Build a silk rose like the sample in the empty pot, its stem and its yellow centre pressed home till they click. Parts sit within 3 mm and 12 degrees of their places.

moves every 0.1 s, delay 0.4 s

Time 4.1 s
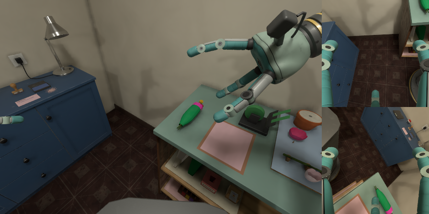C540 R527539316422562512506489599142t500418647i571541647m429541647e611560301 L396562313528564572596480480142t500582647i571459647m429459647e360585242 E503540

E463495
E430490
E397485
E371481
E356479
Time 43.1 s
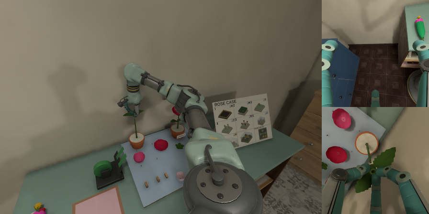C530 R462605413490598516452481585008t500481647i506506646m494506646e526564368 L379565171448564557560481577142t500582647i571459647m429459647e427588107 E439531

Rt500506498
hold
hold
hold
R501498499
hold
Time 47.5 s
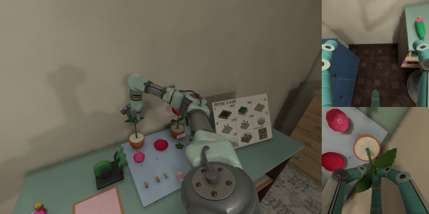C530 R463616413486598514452481586008t500482647i506507646m494507646e530569368 L378565171448564557560481577142t500582647i571459647m429459647e427588108 E439531

hold
R499499499
R500500498t500508497
R500500497
R502500498
R502500498
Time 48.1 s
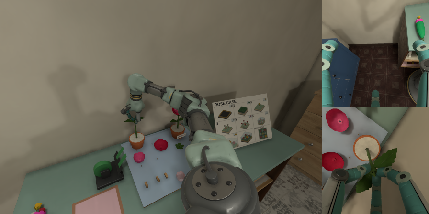C530 R463616414486598514452481586008t500482647i506507646m494507646e530569368 L378565171448564557560481577142t500582647i571459647m429459647e427588108 E439531

R503500499
R503499500
R503498501
R502498501
R500498502
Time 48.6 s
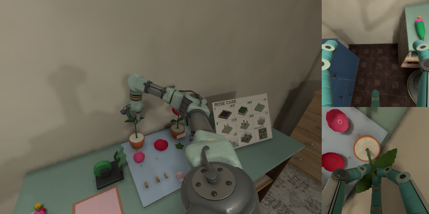C530 R463617413486598514452481586008t500482647i506508646m494507646e530569367 L378565171448564557560481577142t500582647i571459647m429459647e427588107 E439531

hold
R499499500
R500499498
hold
hold
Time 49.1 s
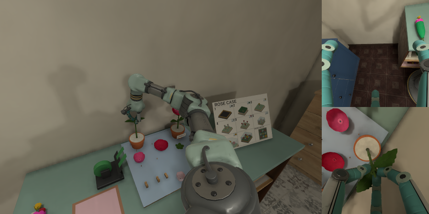C530 R463617414486598514452481586008t500482647i506508647m494507646e530569368 L378565171448564557560481577142t500582647i571459647m429459647e427588107 E439531

hold
hold
R501509499
R501519499
R501529499
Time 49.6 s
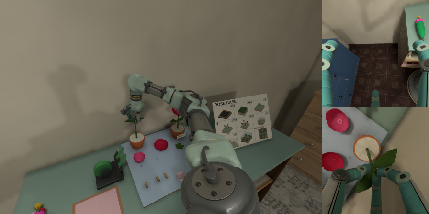C530 R463617413486598514452481586008t500482647i506508647m494507646e530569368 L378565171448564557560481577142t500582647i571459647m429459647e427588107 E439531

R501532500
R501530500
R501525500501500501500
hold
R501508499
hold
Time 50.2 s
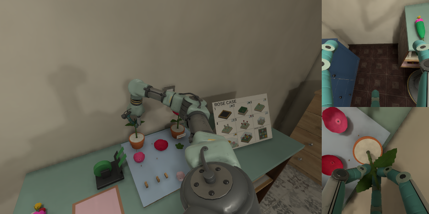C530 R463625413486598514452481586008t500482647i506507647m494507646e531572367 L378565171448564557560481577142t500582647i571459647m429459647e427588108 E439531

hold
hold
hold
Rt500504498i501498500m499498500
Rt500490503i517507506m483507506
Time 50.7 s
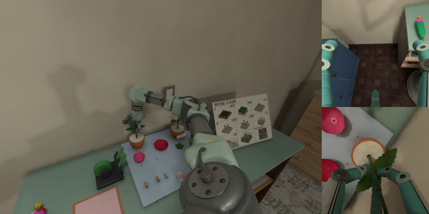C530 R463631413485598514453480586008t500482647i506507646m494506646e531574367 L378565171448564557560481577142t500582647i571459647m429459647e427588108 E439531

Rt500464506i535517507m464518508
Rt500444501i554528503m448527504
Rt500456499i546523499m457523499
Rt500470494i531517495m470517495
Rt500488496i519510494m480511494
Rt500492497
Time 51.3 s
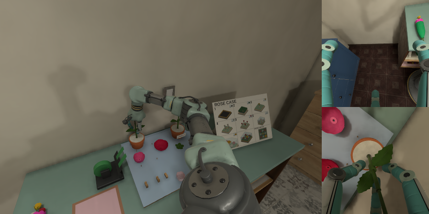C530 R463631413485598514453480586074t500449653i536522654m464522654e531574367 L378565171448564557560481577142t500582647i571459647m429459647e427588107 E439531

hold
hold
hold
hold
R501488499t500506500i496498500m504498500
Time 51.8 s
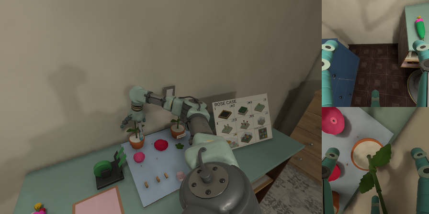C530 R463631413485598514453480586142t500419647i570540647m430540647e531574367 L378565171448564557560481577142t500582647i571459647m429459647e427588107 E439531

R502476498501499500500t500512500i490494500m510494500
R510461494505494499500t500511499m509495499
R522454488511487497500t500509500i492496499m508495499
R541465481519480495500t500506500i492496499m508495499
R556483476525475492500t500505500i491495499m510495500
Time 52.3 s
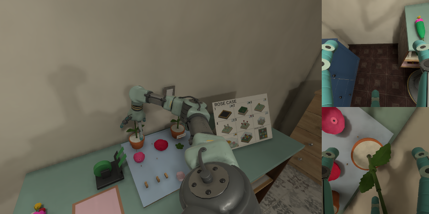C530 R463629413485598514452480586136t500424647i566538648m434538648e531573367 L378565171448564557560481577142t500582647i571459647m429459647e427588107 E439531

R566504475527471488500t500506500i491495500m510494500
R568518477526468484500t500506500i490494500m511494500
R567529481520465480500t500507500i489494500m510494500
R566535486513464477500t500508500i490494500m510494500
R565538493503463476500t500508500i490494497m510494496
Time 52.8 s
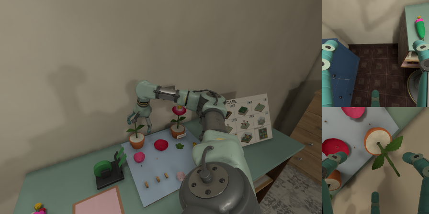C530 R478618408487593535432466565107t500436647i552530646m448530647e552563363 L379565171448564557560481577142t500582647i571459647m429459647e427588107 E439531

R564539499493464476500t500508500i490494493m510494492
R561539504484466479500t500508500i490494490m509495492
R557538508477469482500t500509499i495497494m505498494
R553539511473471487500t500512494i496498495m503498495
R549539514471473491500t500512490i498499497
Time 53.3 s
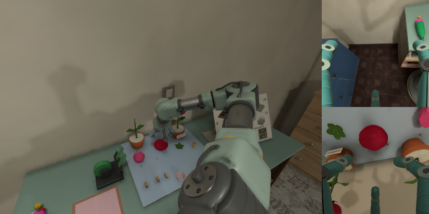C530 R503631404493589544403483519074t500448647i537521644m464520643e569551356 L378565171448564557560481577142t500582647i571459647m429459647e426588108 E439531

R540538513475477495500t500509494i497498498m503498498
R529533511481482498500t500509500i488493494m512493494
R518524506488489500500t500498502i500500499m500500499
R510513502494494500500t500500496i503502501m497502501
Rt500498495i506504502
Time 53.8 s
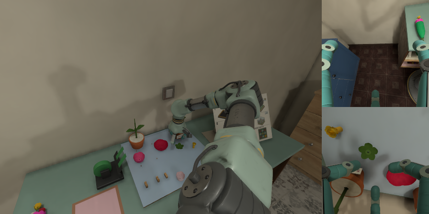C530 R524648407500599510401502483053t500464639i529517635m471517635e566554357 L378565171448564557560481577142t500582647i571459647m429459647e426588108 E439531

R502500499m497502501
Rt500500498
hold
hold
hold
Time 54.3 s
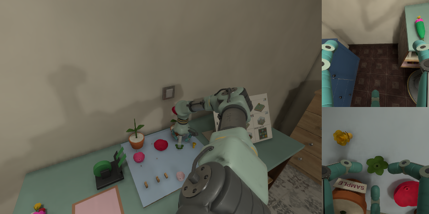C530 R529654409500600500404500473052t500465636i529517635m471517635e563559359 L378565171448564557560481577142t500582647i571459647m429459647e426588107 E439531

R501510500500499500500
R501521500
R501528500
R501526500
R501518500
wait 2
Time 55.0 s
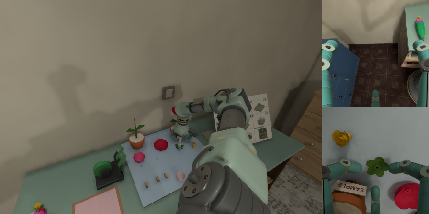C530 R529658409500600500404500473052t500466635i529517635m471517635e561562360 L378565171448564557560481577142t500582647i571459647m429459647e426588108 E439531

hold
hold
hold
Rt500505498i496497498m504497498
hold
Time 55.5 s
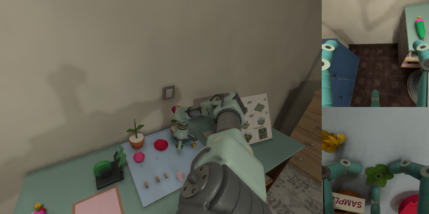C530 R529663409500600500404500473051t500466634i529517635m471517634e560564360 L378565171448564557560481577142t500582647i571459647m429459647e426588108 E439531

R500499499
R501498499i496498500m504498500
R501498499i495498500m504498500
R501499499t500501500i495498500m504498500
Rt500497501i499499499m501499499
Rt500499500i497498498m503499498
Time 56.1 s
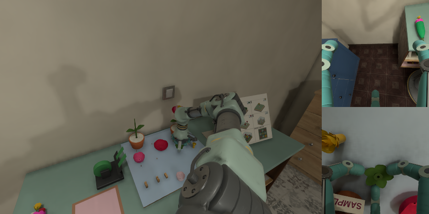C530 R529664409500600500404500472042t500471632i525514633m475514633e560565360 L378565171448564557560481577142t500582647i571459647m429459647e426588107 E439531

Rt500499500
hold
hold
hold
R501492499
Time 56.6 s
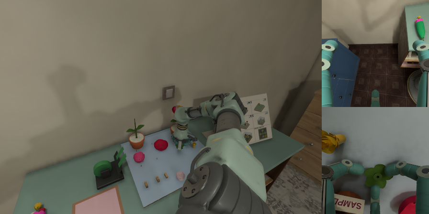C530 R529664409500600500404500473040t500470633i523513632m476513632e560565360 L378565171448564557560481577142t500582647i571459647m429459647e426588108 E439531

R499484499501499500500
R490472500505497500500i498500499
R479463499510495500500
R466454499519492499500
R456448498526489500500
R448444498531485500500
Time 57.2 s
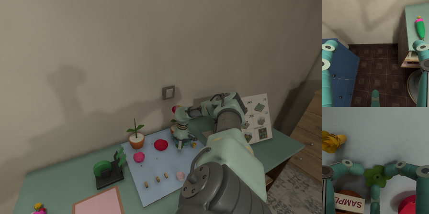C530 R529662409500600500404500472039t500470633i523512632m477513632e561562359 L378565171448564557560481577142t500582647i571459647m429459647e426588107 E439531

R444442499531483501500
R442442500528482501500
R441443501522481501500
R441444503512480499500
R441445504502480497500
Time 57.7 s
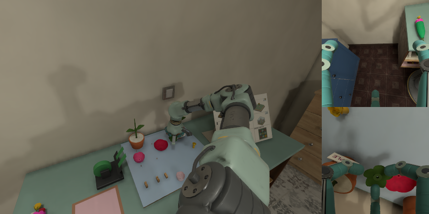C530 R514644410499596528409510461039t500470633i523512632m477513632e566554357 L378565171448564556560481577142t500582647i571459647m429459647e426588108 E439531

R441447505491481494500
R442450505483482493500
R442454504477483491500e420531524
R443459503474484491500e404520522
R443467503475485490500e397505516
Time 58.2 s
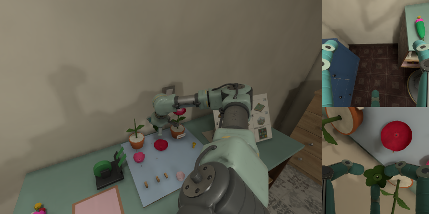C530 R491622411490588546421521442039t500470633i523512632m477513632e560559360 L378565171448564557560481577142t500582647i571459647m429459647e426588108 E439531

R444476503477487491500e395495508
R456491501482490492500e413493501
R471505500488493494500
R486511499493496496500
R495510500
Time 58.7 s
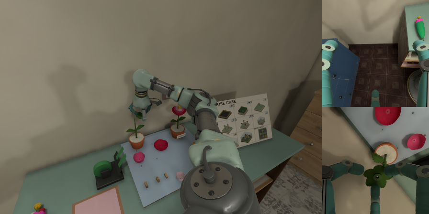C530 R469607413494599514437508422039t500470633i523512632m477513632e526567368 L378565171448564556560481577142t500582647i571459647m429459647e426588107 E439531

hold
R501502500
hold
hold
hold
